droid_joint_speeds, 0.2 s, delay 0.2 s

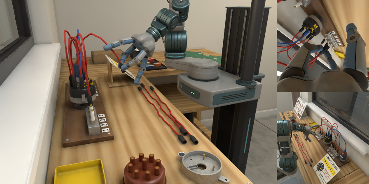R joints 59 -123 -2 130 42 13 -60, 506 99 1050, 78 11 -62, -16 99 -3, 9, tips 0 -11 157, 99 0 156, 0 16 158, -98 0 156. Torso joints 574. Base. Camera 755 963 1283, -32 -88 -36, -94 34 -2

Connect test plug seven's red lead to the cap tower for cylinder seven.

[0.92, 0.14, 0.20, 0.01, -0.55, -0.91, -0.50, 1.00, 0.000, 0.000, 0.000, 0.000, 0.000, 0.000, 0.000, 0.000, 0.000, 0.000, 0.000, 0.000, 0.001, 0.000, 0.000, 0.00]
